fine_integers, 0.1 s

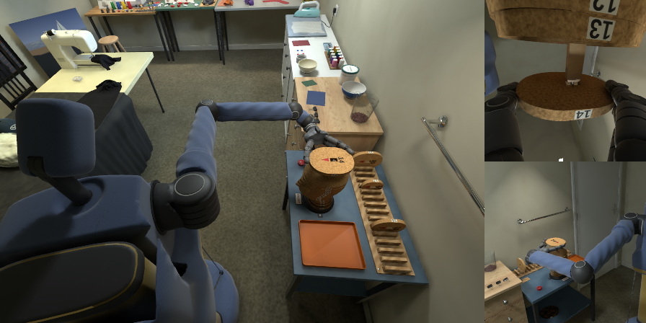R 269 -787 311, -99 7 8, -7 -100 0, 152, tips 0 -92 176, 15 84 180, -15 98 175. Base. Camera -281 -339 1060, 63 -9 -77, -20 -98 -5
26933,-78722,31083,-20985,663,22696,15230,0,-9246,17609,1517,8374,18047,-1517,9759,17499,0,0,0

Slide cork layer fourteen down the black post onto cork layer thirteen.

26859,-78597,30266,-21016,655,22669,14568,0,-7048,18308,1517,8445,18029,-1517,6061,18598,-4,6,3
